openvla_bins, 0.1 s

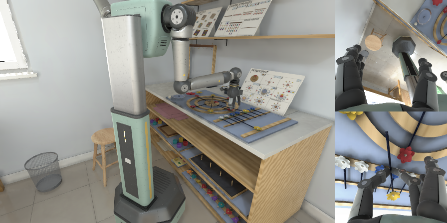R 441 -30 1200, 8 89 45, 62 -40 68, 0, tips 0 -11 145, 23 80 145, 0 7 147, -23 78 145. L -224 -600 1442, 1 92 38, 85 19 -50, 126, tips 0 76 145, 23 -74 147, 0 -74 147, -23 -74 147. Base. Camera 1308, -2 -92 -38

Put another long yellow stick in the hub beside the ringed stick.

130 120 149 128 117 123 0 128 128 128 128 128 128 128 128 128 128 128 128 128 128 128 128 128 128 255 128 128 128 128 128 128 128 128 128 128 128 128 128 128 128
